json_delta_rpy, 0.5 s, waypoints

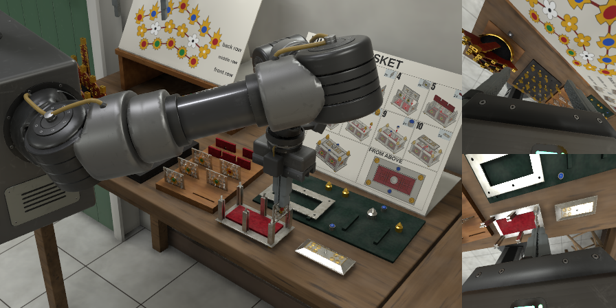R 456 -294 100, 0 0 -100, 23 -97 0, 1. L 536 318 287, 0 0 -100, 64 -77 0, 110. Base. Camera -223 -975 788, 54 66 -52, 78 -63 1

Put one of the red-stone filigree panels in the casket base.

{"right": {"position": {"x": 0.0, "y": 0.0, "z": -12.0}, "rotation": {"roll": 0.0, "pitch": 0.0, "yaw": 0.5}, "grip": 0.00}, "left": {"position": {"x": 0.5, "y": 0.7, "z": 0.3}}}
